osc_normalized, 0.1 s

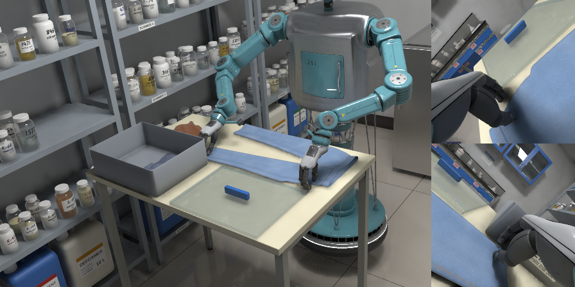R 634 -258 22, 42 -1 -91, 91 -1 42, 15, tips 15 32 124, 21 62 125, 4 62 125. L 619 217 15, -5 0 -100, -100 1 5, 34, tips 15 -22 124, 21 -71 125, 4 -71 125. Base. Camera 1941 1020 953, -66 -61 -44, -63 76 -12

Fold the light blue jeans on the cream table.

[0.004, 0.004, -0.005, 0.000, 0.000, 0.000, 0.68, 0.000, 0.000, 0.000, 0.000, 0.000, 0.000, 0.000, 0.000, 0.000, 0.000, 0.000, 0.000, 0.000, 0.000, 0.000, 0.28, 0.000, 0.000, 0.000, 0.006, 0.002, 0.006, 0.000, 0.000, 0.000, 0.000, 0.000, 0.000]
